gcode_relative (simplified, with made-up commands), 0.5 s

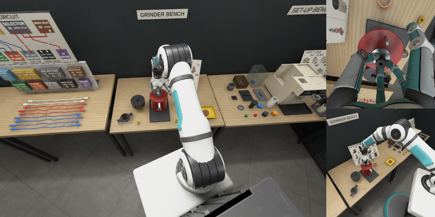R 687 -111 203, 0 0 -100, -49 87 0, 20, tips 0 -17 146, 90 -29 145, 11 14 146, -10 15 146, -89 -29 145. Base. Camera 10 156 1007, 52 -24 -82, -41 -91 0

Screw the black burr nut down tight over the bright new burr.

G91 G1 X-0.4 Y0.4 Z-6.7 A0.4 B-0.2 C33.0 S5.0
